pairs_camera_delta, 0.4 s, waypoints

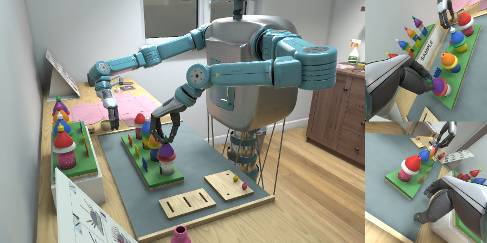R -281 8 1150, 1 93 37, 40 34 -85, 60, tips 15 9 124, 21 84 126, 4 84 125. L -51 51 863, 0 94 35, 99 4 -10, 9, tips 15 -33 125, 22 -58 127, 4 -55 126. Base. Camera 520, -1 -93 -37

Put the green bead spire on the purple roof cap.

R: grip=+1 thumb thumb_x=+0 thumb_y=+0 thumb_z=+0 index index_x=+0 index_y=+0 index_z=+0 middle middle_x=+0 middle_y=+0 middle_z=+0 | L: position x=+0 y=-2 z=-1 rotation rx=+0.1 ry=+0.1 rz=-0.1 grip=+14 thumb thumb_x=+0 thumb_y=+8 thumb_z=+0 index index_x=-1 index_y=-11 index_z=-1 middle middle_x=+0 middle_y=-11 middle_z=+0
